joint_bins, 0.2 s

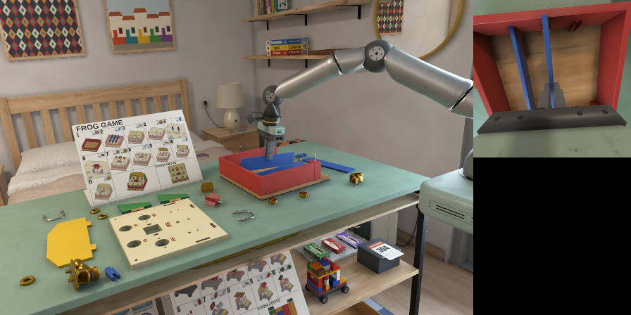R joints -26 55 18 62 -15 59 -49, 605 405 98, 7 9 -99, 100 2 7, 7. Torso joints 502. Base. Camera -511 1092 502, 86 -42 -29, -46 -88 -7

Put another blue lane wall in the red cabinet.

128 127 129 130 127 127 123 0 128 128 128 128
